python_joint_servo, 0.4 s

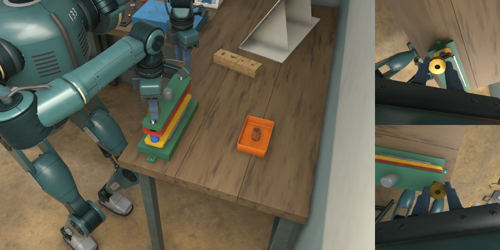R joints 100 12 -85 94 -80 96 -133, 408 20 175, -1 0 -100, 58 -81 -1, 31. L joints 121 65 -108 128 -73 91 125, 341 249 165, -1 0 -100, 90 -44 -1, 31. Torso joints 319. Base. Camera 845 -474 765, -40 59 -70, 84 55 -2
right.servo_j([1.739, 0.210, -1.486, 1.640, -1.392, 1.675, -2.315])
right.gripper.move(0.031)
left.servo_j([2.114, 1.133, -1.888, 2.234, -1.282, 1.582, 2.183])
left.gripper.move(0.031)
torso.move(0.319)
base.move(0.000, 0.000, 0.000)

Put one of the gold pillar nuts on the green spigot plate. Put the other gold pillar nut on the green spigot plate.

right.servo_j([1.738, 0.216, -1.475, 1.673, -1.378, 1.684, -2.368])
right.gripper.move(0.022)
left.servo_j([2.136, 1.020, -1.886, 2.176, -1.226, 1.551, 2.585])
left.gripper.move(0.022)
